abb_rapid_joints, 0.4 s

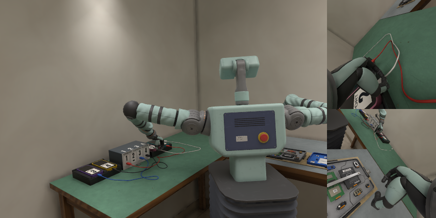R joints 27 87 -9 109 139 -83 -17, 431 -334 133, -5 2 -100, 41 91 0, 18, tips 14 18 90, 14 60 92, 6 37 62. L joints 34 106 -52 110 142 -35 -42, 419 401 36, -4 -4 -100, -74 67 0, 0, tips 17 -31 91, 16 -43 92, 5 -38 53. Torso joints 198. Base. Camera -1114 391 566, 99 -2 -17, -2 -100 -5
T_ROB_R: MoveAbsJ [26.5,86.8,-8.7,108.9,138.9,-83.0,-16.9], vmax, fine, tool0;
T_ROB_R: g_MoveTo 17.8;
T_ROB_R: Set_thumb [13.5,18.0,90.4];
T_ROB_R: Set_index [14.0,60.2,91.8];
T_ROB_R: Set_middle [5.5,36.6,61.8];
T_ROB_L: MoveAbsJ [34.4,106.0,-51.9,109.7,141.8,-34.5,-42.0], vmax, fine, tool0;
T_ROB_L: g_MoveTo 0.0;
T_ROB_L: Set_thumb [17.3,-31.0,90.7];
T_ROB_L: Set_index [15.9,-43.1,92.3];
T_ROB_L: Set_middle [5.3,-38.2,52.9];
Set_torso [197.7];
Set_base [0.0,0.0,0.0];

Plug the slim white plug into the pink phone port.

T_ROB_R: MoveAbsJ [25.8,87.1,-8.2,109.0,139.1,-82.7,-17.2], vmax, fine, tool0;
T_ROB_R: g_MoveTo 18.5;
T_ROB_R: Set_thumb [13.4,17.9,90.4];
T_ROB_R: Set_index [14.0,60.3,91.8];
T_ROB_R: Set_middle [5.5,36.7,61.7];
T_ROB_L: MoveAbsJ [34.1,107.1,-52.0,111.6,141.0,-33.0,-41.3], vmax, fine, tool0;
T_ROB_L: Set_thumb [15.3,-35.8,88.9];
T_ROB_L: Set_index [17.4,-37.8,89.1];
T_ROB_L: Set_middle [5.3,-38.3,52.8];
Set_base [0.2,0.3,0.0];
